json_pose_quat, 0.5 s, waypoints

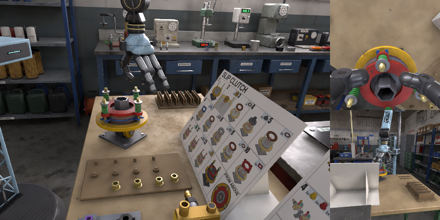R 666 201 1041, 0 0 -100, 89 -45 0, 43, tips 0 -36 159, 30 120 161, 0 31 161, -30 117 163. Base. Camera 991 -570 1308, -24 88 -41, 96 28 4
{"arm": {"position": [0.666, 0.201, 1.041], "rotation": [0.000, -0.852, -0.523, -0.001], "gripper": 0.043, "thumb": [0.000, -0.036, 0.159], "index": [0.030, 0.120, 0.161], "middle": [0.000, 0.031, 0.161], "ring": [-0.030, 0.117, 0.163]}, "base": [0.000, 0.000, 0.000]}

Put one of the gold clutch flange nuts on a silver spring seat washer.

{"arm": {"position": [0.665, 0.202, 1.047], "rotation": [0.001, -0.852, -0.523, 0.000], "gripper": 0.051, "thumb": [0.000, -0.039, 0.160], "index": [0.030, 0.125, 0.157], "middle": [0.000, 0.036, 0.162], "ring": [-0.030, 0.124, 0.157]}}
